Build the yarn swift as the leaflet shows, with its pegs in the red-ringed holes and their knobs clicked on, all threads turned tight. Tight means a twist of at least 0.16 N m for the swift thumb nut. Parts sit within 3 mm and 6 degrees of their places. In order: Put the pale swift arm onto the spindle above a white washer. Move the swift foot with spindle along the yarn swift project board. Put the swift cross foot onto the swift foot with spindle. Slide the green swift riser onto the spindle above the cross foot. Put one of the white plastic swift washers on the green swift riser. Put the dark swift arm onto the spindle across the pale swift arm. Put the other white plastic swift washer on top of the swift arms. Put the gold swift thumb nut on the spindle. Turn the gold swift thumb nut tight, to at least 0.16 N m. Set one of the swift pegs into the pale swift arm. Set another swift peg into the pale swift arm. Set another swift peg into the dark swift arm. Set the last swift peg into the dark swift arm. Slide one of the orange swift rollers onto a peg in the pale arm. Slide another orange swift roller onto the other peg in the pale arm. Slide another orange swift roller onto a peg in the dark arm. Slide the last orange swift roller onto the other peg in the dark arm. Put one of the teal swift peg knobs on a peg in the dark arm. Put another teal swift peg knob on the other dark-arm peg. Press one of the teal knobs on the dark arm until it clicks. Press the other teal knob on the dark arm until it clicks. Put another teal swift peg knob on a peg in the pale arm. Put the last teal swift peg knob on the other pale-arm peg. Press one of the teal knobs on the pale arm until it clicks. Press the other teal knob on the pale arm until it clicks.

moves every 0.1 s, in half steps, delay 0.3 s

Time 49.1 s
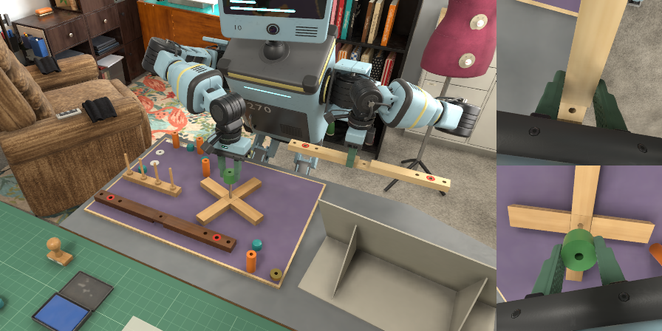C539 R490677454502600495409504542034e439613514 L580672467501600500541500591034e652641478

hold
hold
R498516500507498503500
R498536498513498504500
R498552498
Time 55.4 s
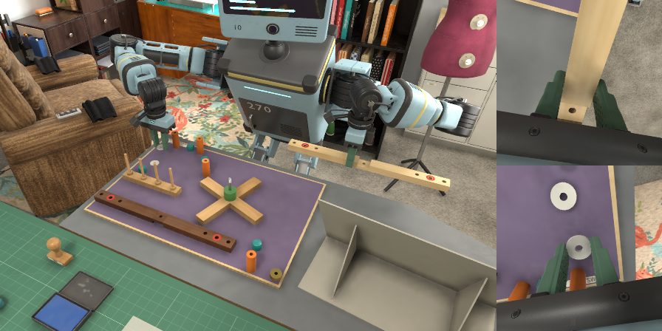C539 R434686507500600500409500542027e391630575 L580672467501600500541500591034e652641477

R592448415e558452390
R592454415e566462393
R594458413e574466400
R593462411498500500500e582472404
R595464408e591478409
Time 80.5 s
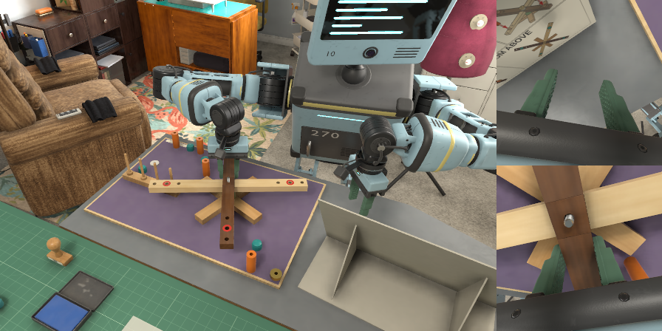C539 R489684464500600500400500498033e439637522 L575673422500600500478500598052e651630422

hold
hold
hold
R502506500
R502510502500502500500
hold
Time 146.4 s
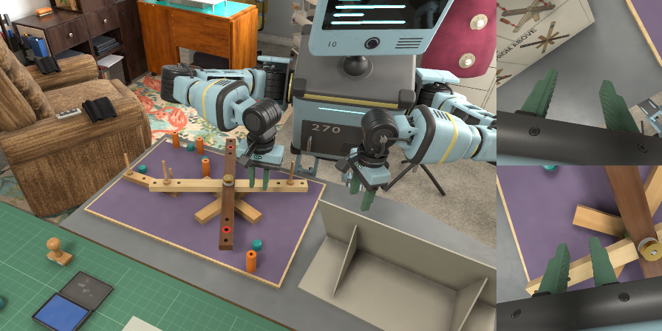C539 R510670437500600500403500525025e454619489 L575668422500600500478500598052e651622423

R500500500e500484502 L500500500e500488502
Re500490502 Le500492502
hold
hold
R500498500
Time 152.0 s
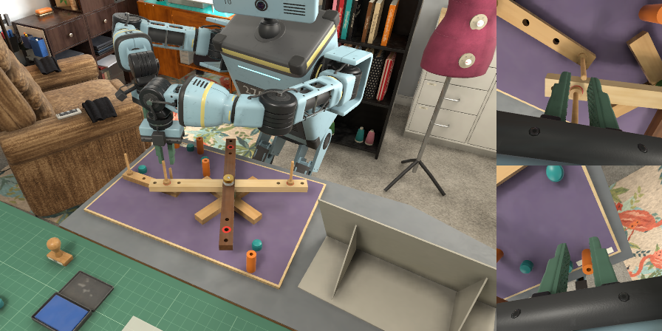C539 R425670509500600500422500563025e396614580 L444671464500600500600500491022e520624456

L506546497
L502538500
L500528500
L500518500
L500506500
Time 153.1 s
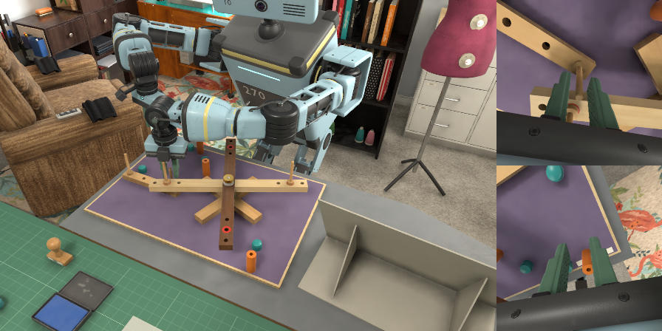C539 R425670509500600500422500563025e396615580 L446684463500600500600500491021e522630454

hold
hold
L500488500
L500468500
R495498491 L500436500
R482496474 L500406502
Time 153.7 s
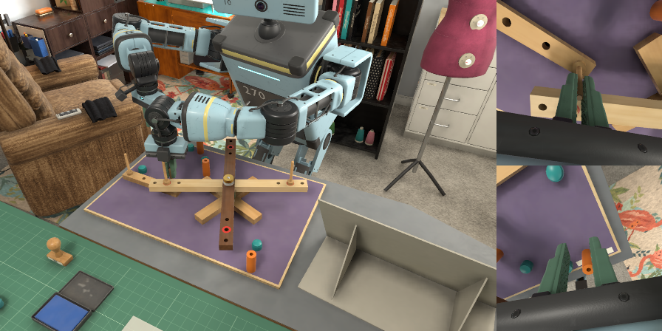C539 R425670509500600500422500563025e396615580 L446682463500600500600500491007e522630454

R466494453 L507396491500498500500e503444506
R453494428500502500500 L522406472500494500500e516444496
R444496415 L544426445500488500500
R440500410500502500500 L566448417500482500500
R448512423 L579470399500476498500
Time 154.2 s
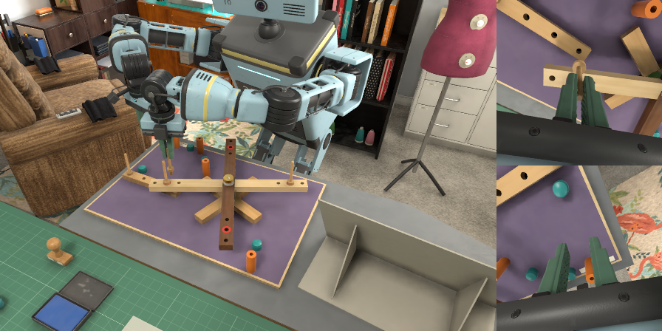C539 R419668500500600500423500563025e398614573 L448660461500600500600500493007e524618454

R463520445 L585478394500474498500e580492455
R479520471 L585486396500476500500e579492459
R490510489 L587494395500476500500e577498464
L585502396500476500500
L585510394500476500500
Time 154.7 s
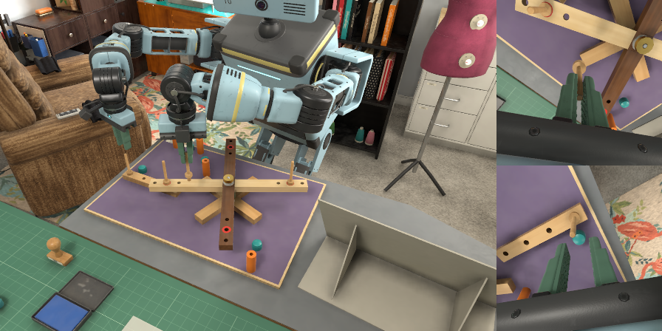C539 R407671483501600501423500564025e402617559 L468651436500600500599500513007e543614443

L573522410500478500500
L553532435500484498500
L529528463500492498500
L510514486
hold
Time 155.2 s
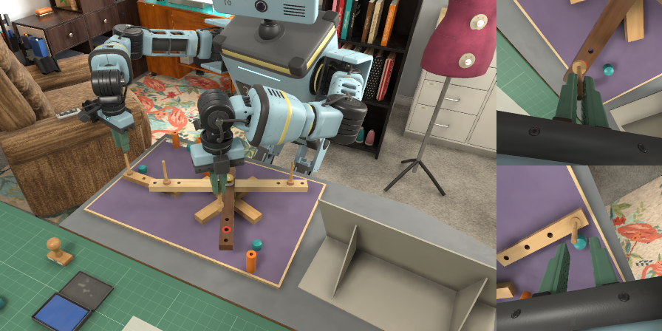C539 R407671482500600500423500564025e402618559 L488656411500600500594500533007e559618436

L500500500
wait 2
R504514497 L500514502
R507530493 L501528504e512508498
R507544493 L502536502
R505544495 L500530500
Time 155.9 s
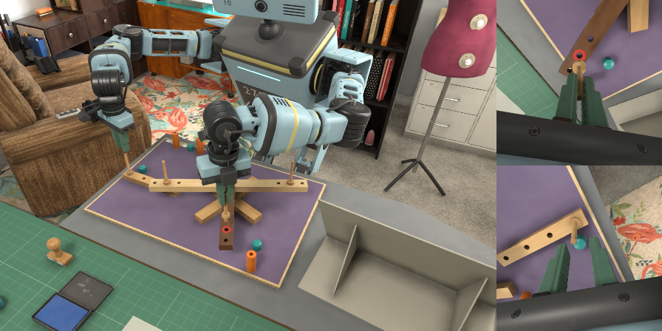C539 R407671482500600500423500564025e402618559 L490657409500600500594500534007e560620436

R504538499 L500526498
R502528500e500506500 L500520498
R500516500 L500514502
L501508504
L500510502
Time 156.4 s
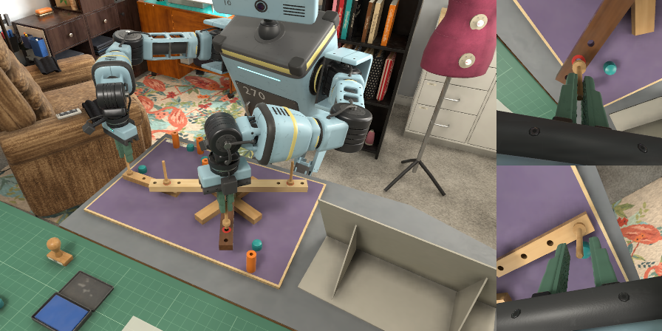C539 R408682481500600500423500564025e402622557 L490666410500600500594500534007e561623435

L500510500
L500512500
L500512500
hold
hold
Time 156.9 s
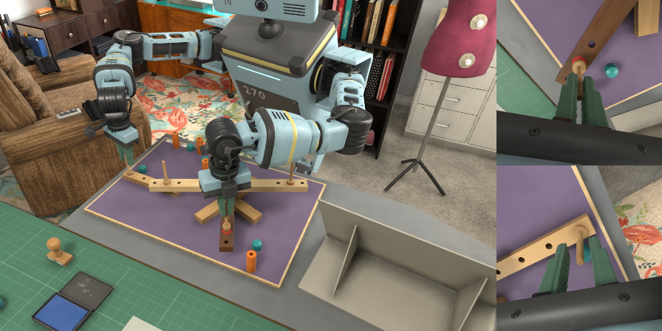C539 R408683481500600500423500564025e402622557 L490669410500600500594500534007e562624435

hold
hold
R498500500500500500475
hold
R500500500
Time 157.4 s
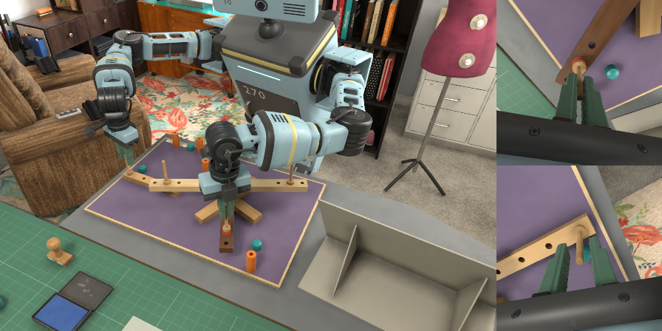C539 R408683481500600500423500564025e402622557 L490670410500600500594500534007e562624435

hold
hold
hold
R500488500 L500498500
R500470500 L500490500
R515448504 L500484500
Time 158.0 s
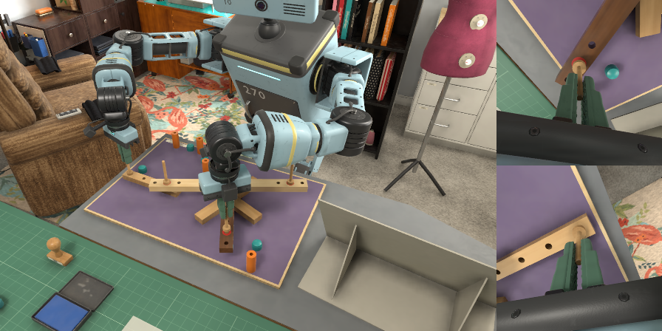C539 R408683481500600500423500564007e402622557 L490670410500600500594500534007e562624435

R542434510500498500500 L500482500
R573432517500496500500 L500474500500496500500
R601440523500494500500 L500458500500488500500
R617450526500492500500 L500454500500480500500
R624458527502492500500e518460487 L500466502500474500500
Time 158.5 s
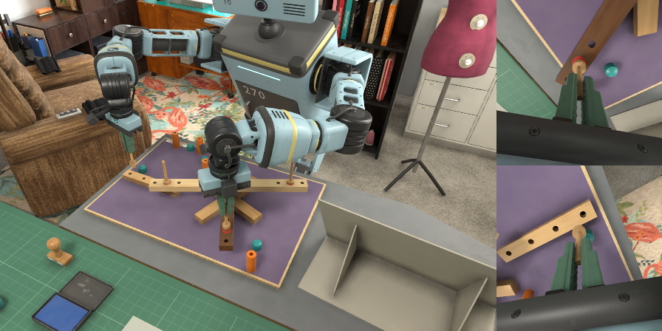C539 R420668484500600499422500563007e403616559 L490664410500600500593500536007e561622435

R626466527502492498500 L502482500500478500500
R628470529502492498500
R628472529500492498500
R630476528500492500500 L500500500500500500500
R630482528500492500500
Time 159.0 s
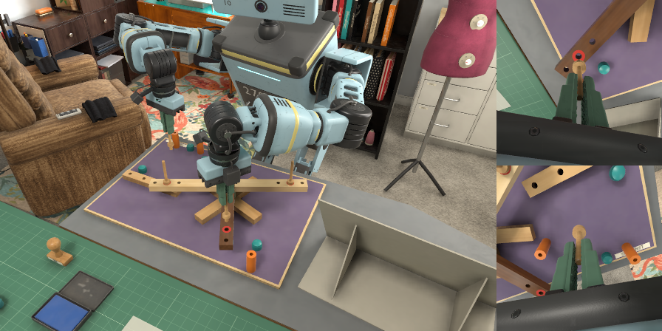C539 R449659490499600500418500557007e407606555 L490658410500600500587500550007e560619436

R628490529502492498500 L500500500
R611502527502494498500e552474454
R584514519500494498500
R550518510
R521512505
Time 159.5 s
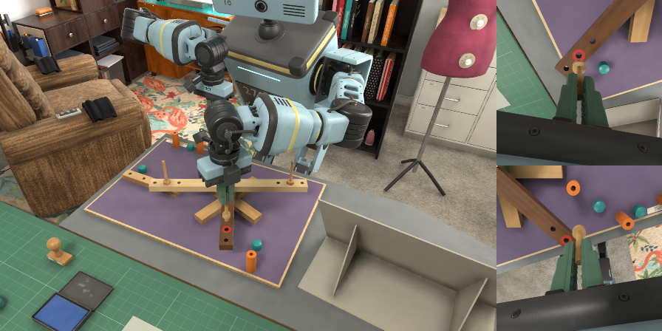C539 R482655498499600500414499551007e420598542 L490658410500600500587500550007e560619436

hold
hold
hold
hold
hold
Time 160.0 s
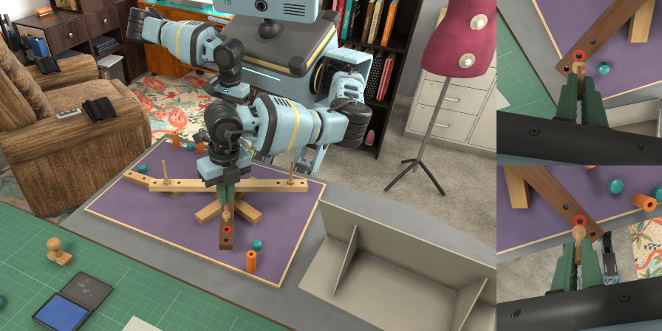C539 R489657500500600500413500550007e423598539 L490658410500600500587500550007e560619436

R498514500 L500514500
R498528502 L498528500
R498534502 L498536500
R498530500 L500532500
R500526502 L502526500e504506497
R500520502 L500520498
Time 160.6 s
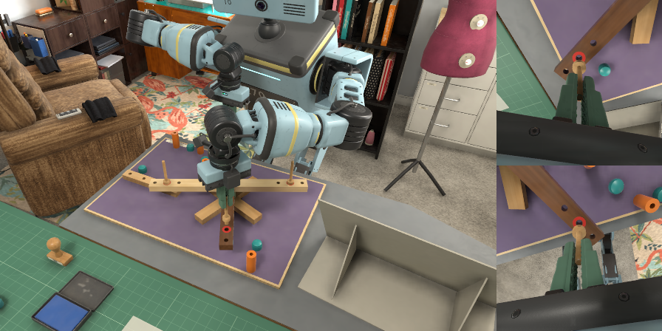C539 R489663500500600500413500550007e423600538 L490663410500600500587500550007e561621436

R500512500 L500512500
R499508496 L500508502
R500508498 L500508502
R500510502 L500510500
R500512502 L500512498
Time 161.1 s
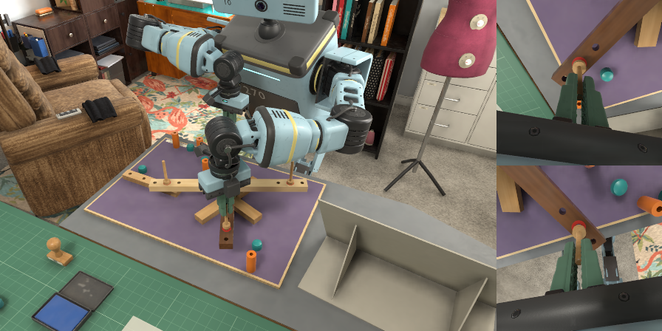C539 R489667500500600500413500550007e422603537 L490667410500600500587500550007e562623435

R500512500 L500512500
hold
L500502500
hold
R500500500 L500500500
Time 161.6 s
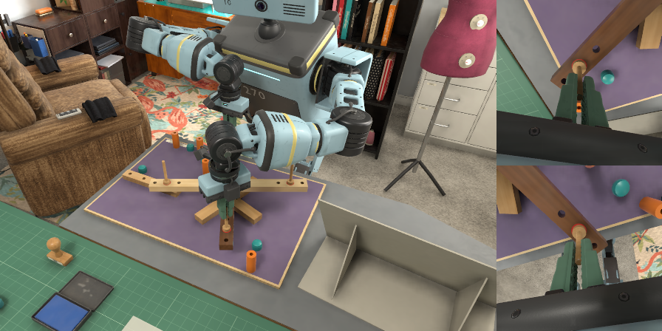C539 R489669500500600500413500550007e422604537 L490670410500600500587500550007e562624435

R500500500500500500534 L500500500500500500534
hold
hold
hold
hold
hold
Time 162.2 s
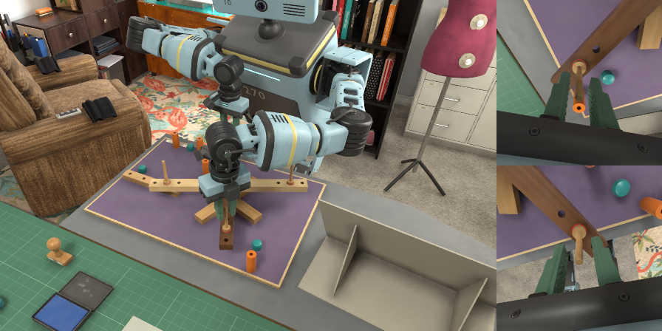C539 R489669500500600500413500550041e422604537 L490670410500600500587500550037e562624435

R500496500 L500494500
R500474500 L500470500
R498448500 L498444502
R489434506 L495432519
R474436514500502500500 L490440540
R442466529500504500500 L478468578e497478505
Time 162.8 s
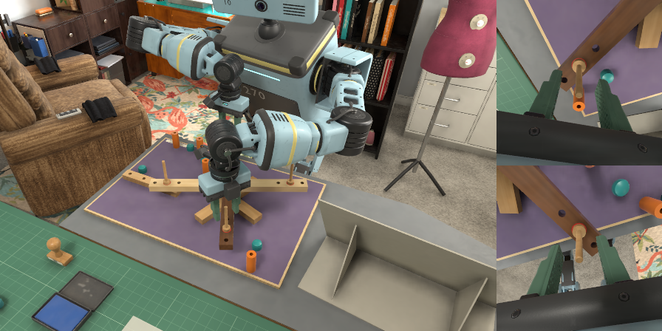C539 R489666500500600500413500550041e422602538 L490666410500600500587500550041e561622435

R410498544500504500500 L468494610e490488504
R395524555502504500500 L465516627e482504503
R391538557502506500500 L464526631e472510504
R395548555e437540603 L465536627e466508505
R397554552500504502500 L467540625e455510511
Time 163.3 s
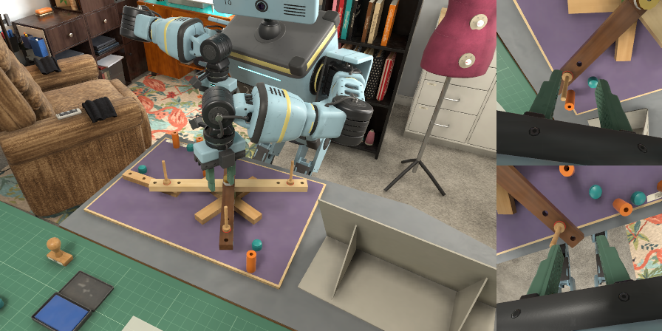C539 R474657507500600499415500552041e409602555 L485656428500600499587500550041e559618437

R400560550500506502500 L467544627e450514514
R408566547 L467548625e444518517
R433562535500504500500 L468554618e439520522
R461552522 L471558612e435526526
R483528509 L479554586e451524522
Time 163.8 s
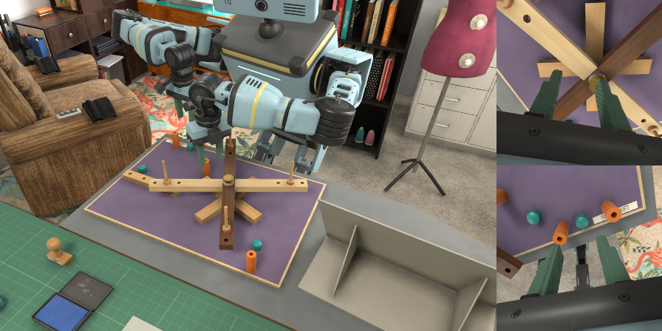C539 R446671521500600500417500556041e396615582 L476666462500600499587500550041e547621440

R494510503 L486550555
L494530527
hold
hold
hold
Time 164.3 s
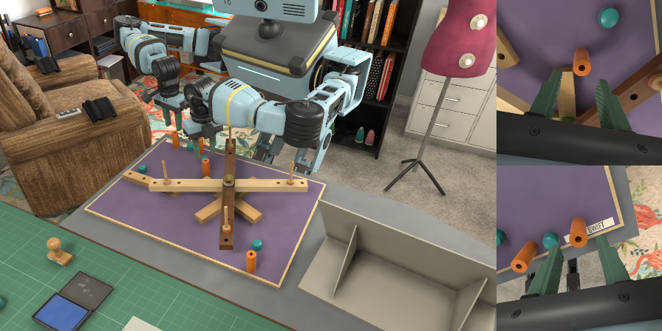C539 R439680526500600500418500557041e394619589 L470680485500600499586500550041e535627445

hold
hold
L500500498
hold
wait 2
R500526500 L500522498
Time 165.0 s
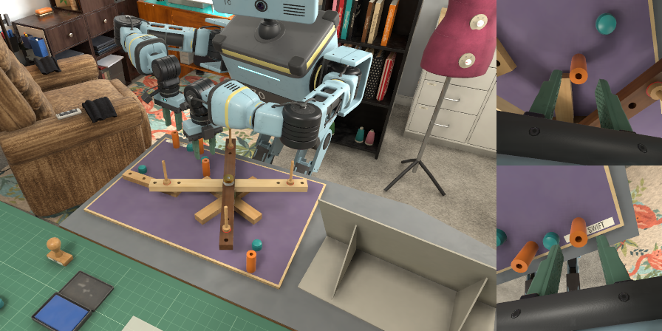C539 R439680526500600500418500557041e394619588 L470681485500600500587500550041e535627445

R502550498 L502546498
R502554498 L502552498
R500542500500500502500 L500540498
R500524500 L500522500
R500508500500500500500 L500508502
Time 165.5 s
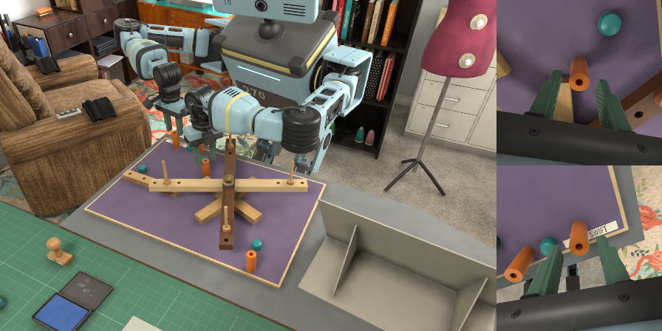C539 R439688525500600500418500557041e394623587 L470688485500600500587500550041e535631444

hold
hold
R500500500500500500460 L500500498500500500460
hold
L500500500
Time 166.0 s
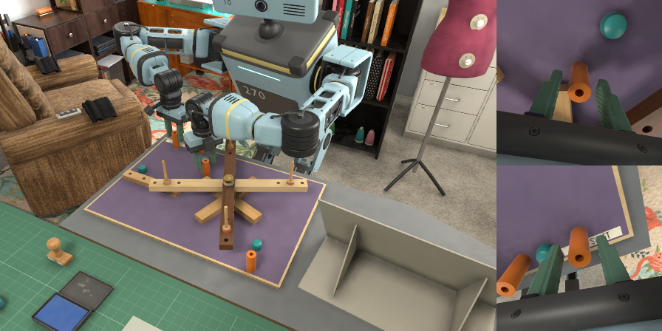C539 R439691525500600500418500557041e394625586 L470691485500600500587500550041e535633445

hold
R500496500 L500496500
R500474498 L502474500
R500448490 L508446497e508466497
R501422467 L528420486e532452485
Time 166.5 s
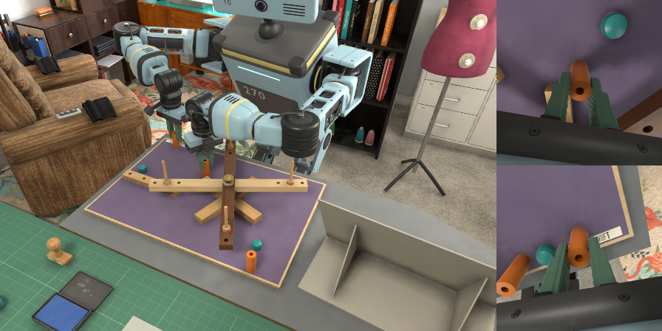C539 R439691525500600500418500557023e394624586 L470691485500600500587500550022e535633445

R504406445500502500500 L551406476e551448478
R506404424500504500500e520444436 L571404465e569450473
R509412412 L581412461502500498500e581460473
R509420403500504500500 L589420458e589466476
R509428399 L593426457e598468479
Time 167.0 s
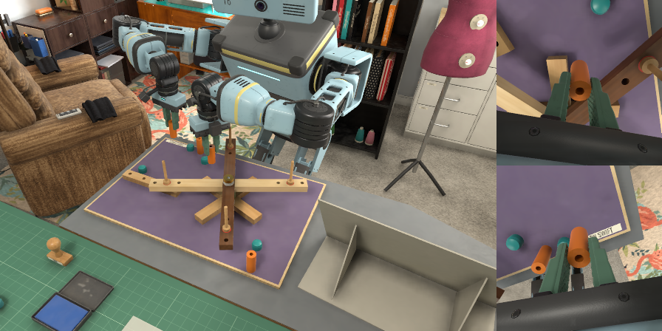C539 R439670515500600500419500558023e397614578 L480670480499600499587501550022e545621440

R508432394500504500500e523480450 L596430455e605474486
R508438394e551472413 L598436454e606482492
R509442389500504502500 L602442452e607488498
R511446387498504502500 L604446452e617478508
R508458392498504502500 L600456452e612482515
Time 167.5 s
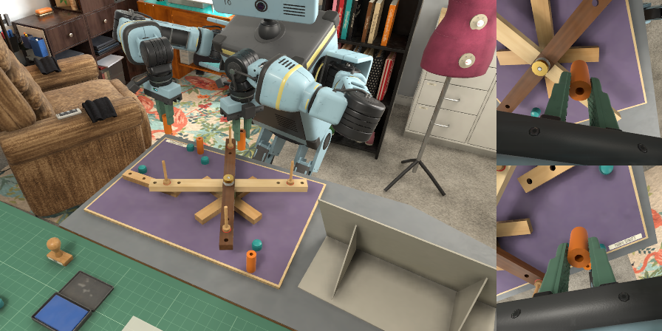C539 R441651487501600500421501561023e408605556 L504651469500600500587500550022e572614436

R507466400498504502500 L593462457e600498517
R505482412498504502500 L579480463e584508517
R501502431 L562500470e567518514
R500508458 L538506482
R497508482 L515506494
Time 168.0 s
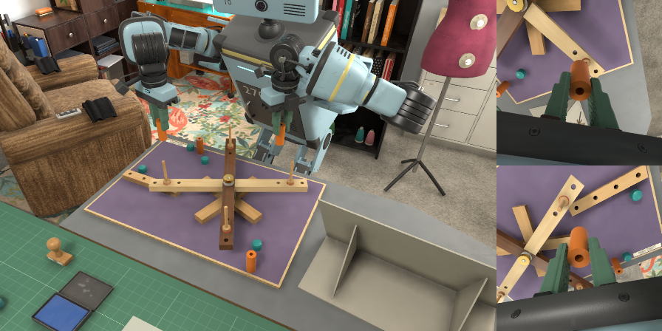C539 R444640460501600501423500563023e428601533 L530640457500600500587500550022e600612439

hold
hold
hold
hold
hold
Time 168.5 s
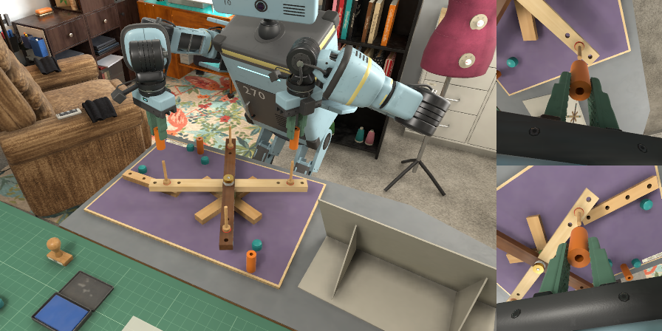C539 R444641455500600500423500564023e433602529 L535641455501600500587499550022e605614440

R500504500 L500502500
R500518500 L502518500
R500534500 L504534499
R500542500 L502544500
R500542500 L502542500
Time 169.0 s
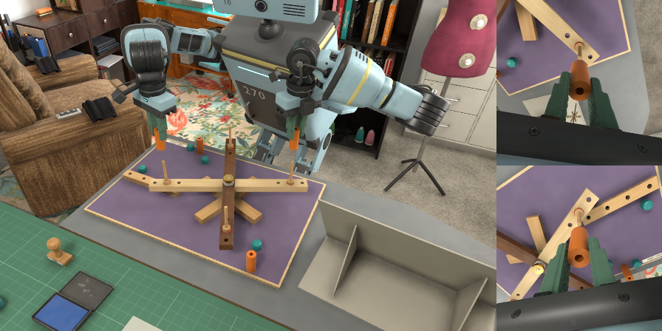C539 R444642454500600500423500564023e433603529 L535643455501600500587499550022e605614440

R500532500 L500532500
R500522502 L500520500
R500516502 L500516500
R500514500 L500514500
R500516500 L500518500
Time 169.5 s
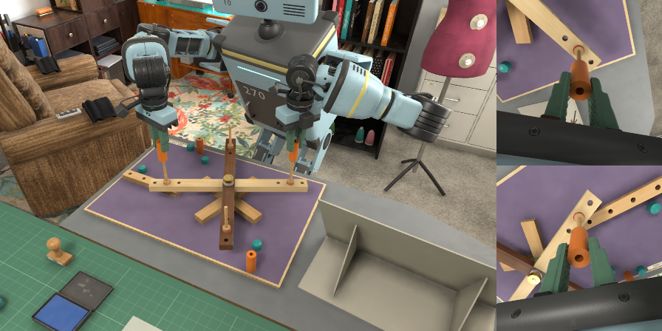C539 R444652454500600500423500564023e429607529 L535652454501600500586499550022e607619440

R500518500 L500518500
R500512500 L502512500
R500504500
L500500500
hold
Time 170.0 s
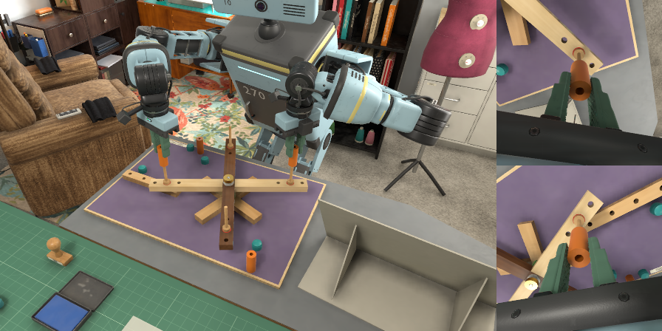C539 R444656455500600500423500564023e428609529 L535656454501600500586499550022e608621440

R500504500 L498502500
R500520500 L500520500
R500538498 L500540500
R502552498 L500554498
R502558500 L500558498e506518501
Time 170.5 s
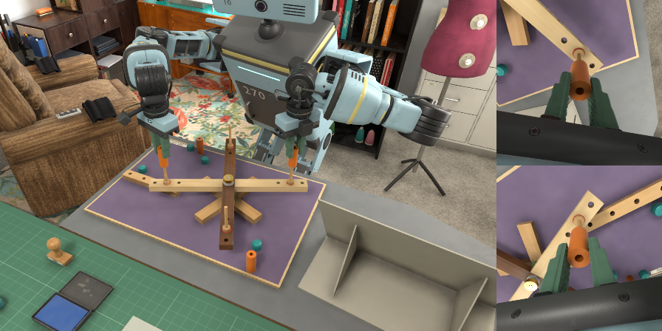C539 R444657455500600500423500564023e428610529 L535658454501600500586499550022e608621440

R500548500 L500548500e507510503
R500530500 L500530502
R500512502 L500514500
L502508498
hold
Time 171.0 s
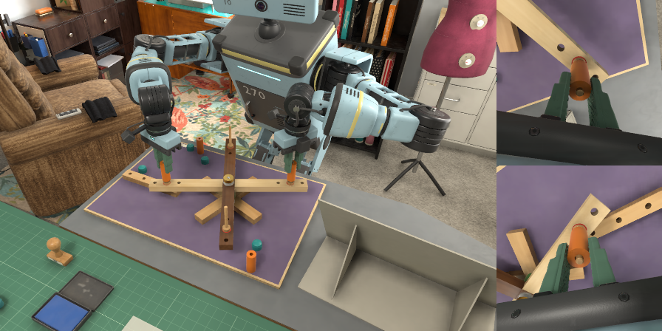C539 R444669454500600500423500564023e427615529 L535670454500600500586500550022e610625440

hold
hold
R500500500500500500518 L500500500500500500520
hold
hold
hold
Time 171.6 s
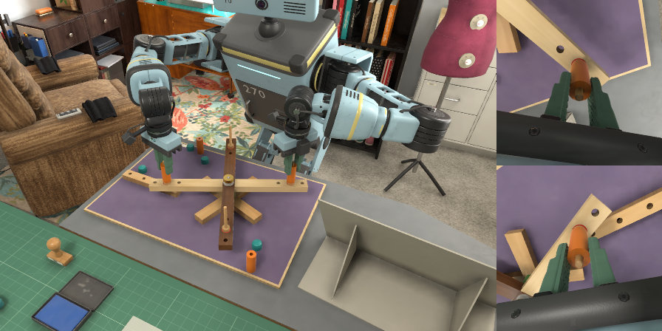C539 R444670455500600500423500564024e426616529 L535671454501600500586499550022e610626440

R498484500 L500484500
R498456500 L500456500
R504434510 L495430491500498500500
R508430527500498500500 L486412474500496500500
R514452552 L474420449500494500500
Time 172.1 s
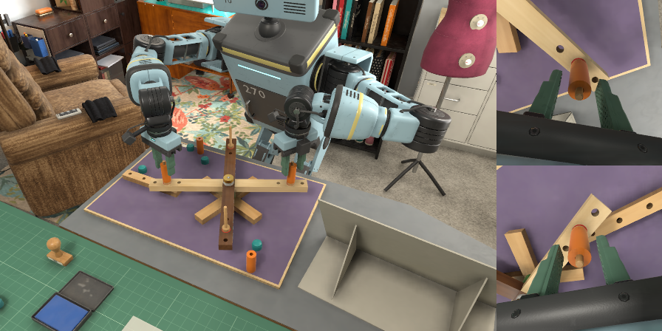C539 R444668455500600500423500564041e426614529 L535668454501600500586499550042e610624440

R520486580500496500500 L462448423500492500500
R528510601 L455472404500488498500
R532526616500496498500 L449490391498486498500
R533536624502494498500e464504544 L445504383498486500500e441488487
R534546626502494498500e452506570 L443522379498486500500e437492487
